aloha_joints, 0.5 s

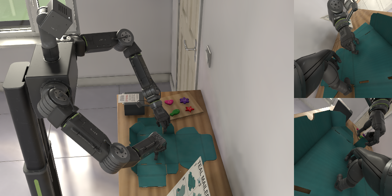R joints 51 30 -86 80 80 -37 -37, 471 -43 0, 1 -1 -100, 22 97 -1, 28, tips 13 12 90, 13 67 90, 5 37 61, -8 34 54, -18 33 49. L joints 82 33 -131 88 36 4 38, 507 76 54, 14 -15 -98, -35 92 -19, 32, tips 13 -8 91, 13 -69 91, 5 -36 63, -9 -34 56, -18 -33 50. Torso joints 891. Base. Camera 363 -1424 1397, 4 80 -60, 100 -6 -2
[1.436, 0.574, -2.281, 1.530, 0.632, 0.077, 0.671, 0.40, 0.013, -0.008, 0.091, 0.013, -0.069, 0.091, 0.005, -0.036, 0.063, -0.009, -0.034, 0.056, -0.018, -0.033, 0.050, 0.885, 0.530, -1.504, 1.398, 1.398, -0.640, -0.637, 0.34, 0.013, 0.012, 0.090, 0.013, 0.067, 0.090, 0.005, 0.037, 0.061, -0.008, 0.034, 0.054, -0.018, 0.033, 0.049, 0.891, 0.000, 0.000, 0.000]

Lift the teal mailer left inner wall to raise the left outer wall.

[1.547, 0.661, -2.581, 1.424, 0.434, 0.443, 0.807, 0.37, 0.013, -0.010, 0.091, 0.013, -0.069, 0.091, 0.005, -0.036, 0.062, -0.009, -0.034, 0.056, -0.018, -0.033, 0.050, 0.865, 0.515, -1.500, 1.357, 1.435, -0.625, -0.694, 0.36, 0.013, 0.012, 0.090, 0.012, 0.068, 0.091, 0.005, 0.037, 0.061, -0.008, 0.034, 0.054, -0.018, 0.033, 0.049, 0.888, 0.000, 0.000, 0.000]
